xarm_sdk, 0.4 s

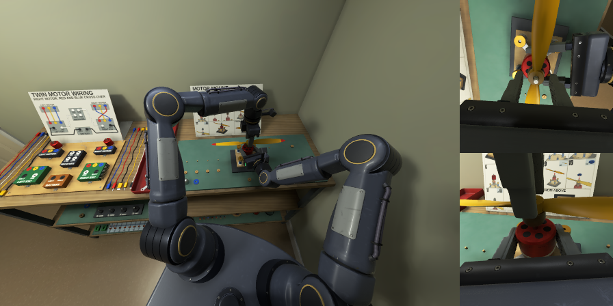R 545 115 115, 75 61 -26, 63 -77 0, 57. L 542 113 182, 0 0 -100, -88 -47 0, 42. Base. Head 20 52. Camera 45 27 716, 58 21 -79, 35 -94 0
right.set_servo_cartesian([544.8, 114.9, 114.8, 180.0, -75.0, 39.4])
right.set_gripper_position(443)
left.set_servo_cartesian([542.1, 113.0, 181.8, -180.0, -0.1, -61.8])
left.set_gripper_position(322)
base.move(0.0, 0.0, 0.0)
head.move(20.2, 51.7)

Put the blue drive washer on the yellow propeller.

right.set_servo_cartesian([545.0, 114.8, 115.3, 179.9, -75.2, 39.4])
right.set_gripper_position(366)
left.set_servo_cartesian([510.8, 143.0, 209.4, -180.0, -0.2, -62.3])
left.set_gripper_position(327)
head.move(20.1, 51.6)
